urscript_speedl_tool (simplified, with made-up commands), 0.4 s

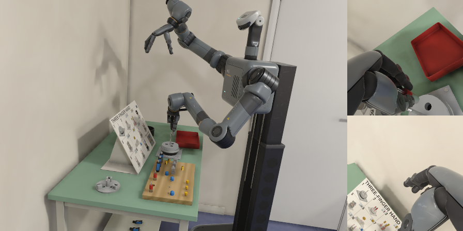R -63 92 1397, 0 100 0, -98 0 -18, 96, tips 17 -13 122, 29 106 123, 6 107 125, -18 107 121. L 45 526 1507, 0 100 3, 8 3 -100, 7, tips 17 -37 123, 25 -60 125, 6 -60 124, -14 -42 56. Base. Camera 679, 2 29 96, 100 -8 0

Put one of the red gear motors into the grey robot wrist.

right: speedl(in_tool([0.000, 0.000, 0.000, 0.00, 0.00, 0.00]), a=5)
right: rq_move(0)
right: set_thumb([0.000, 0.000, 0.000])
right: set_index([0.000, 0.000, 0.000])
right: set_middle([0.000, 0.000, 0.000])
right: set_ring([0.000, 0.000, 0.000])
left: speedl(in_tool([0.001, 0.003, 0.083, 0.00, 0.00, 0.00]), a=5)
left: rq_move(255)
left: set_thumb([0.000, 0.000, 0.000])
left: set_index([0.000, 0.000, 0.000])
left: set_middle([0.000, 0.000, 0.000])
left: set_ring([0.000, 0.000, 0.000])
set_base([0.000, 0.000, 0.000])
